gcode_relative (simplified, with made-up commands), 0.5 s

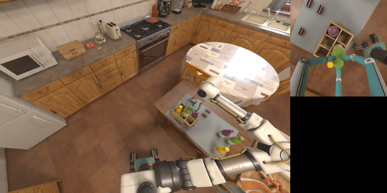R 442 -428 266, -1 2 -100, -57 82 2, 18, tips 0 -16 198, 13 7 198, -14 8 199. Base. Camera 140 -19 980, 54 -6 -84, -13 -99 -1

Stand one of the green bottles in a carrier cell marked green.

G91 G1 X-0.7 Y0.2 Z-71.5 A0.0 B0.0 C0.0 S25.4
